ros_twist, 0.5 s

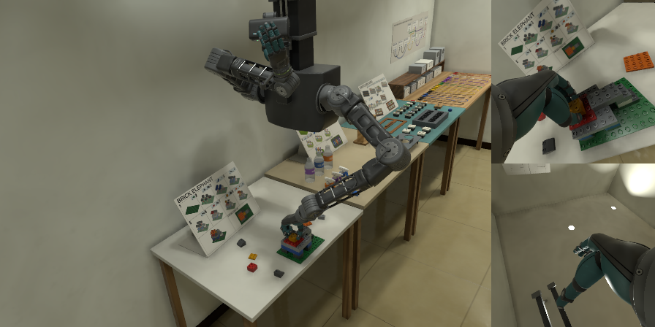R 396 159 1702, 11 -41 91, 63 73 25, 96, tips 15 -12 123, 21 106 124, 4 106 125, -13 107 122. L 333 186 852, -1 -1 -100, -9 100 -1, 26, tips 15 -25 124, 24 -66 125, 6 -67 125, -10 -43 56. Base. Camera 1350 999 1862, -62 -64 -44, -68 73 -11

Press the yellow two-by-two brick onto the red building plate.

right_twist: {linear: {x: 0.000, y: 0.000, z: 0.000}, angular: {x: 0.00, y: 0.00, z: 0.00}}
right_gripper: {position: 0.096}
right_thumb: {thumb_x: 0.000, thumb_y: 0.000, thumb_z: 0.000}
right_index: {index_x: 0.000, index_y: 0.000, index_z: 0.000}
right_middle: {middle_x: 0.000, middle_y: 0.000, middle_z: 0.000}
right_ring: {ring_x: 0.000, ring_y: 0.000, ring_z: 0.000}
left_twist: {linear: {x: 0.000, y: 0.000, z: -0.016}, angular: {x: 0.00, y: 0.00, z: 0.00}}
left_gripper: {position: 0.011}
left_thumb: {thumb_x: 0.001, thumb_y: -0.007, thumb_z: -0.004}
left_index: {index_x: 0.000, index_y: 0.005, index_z: -0.001}
left_middle: {middle_x: 0.001, middle_y: 0.003, middle_z: -0.003}
left_ring: {ring_x: 0.000, ring_y: 0.000, ring_z: 0.000}
cmd_vel: {linear: {x: 0.000, y: 0.000}, angular: {z: 0.000}}
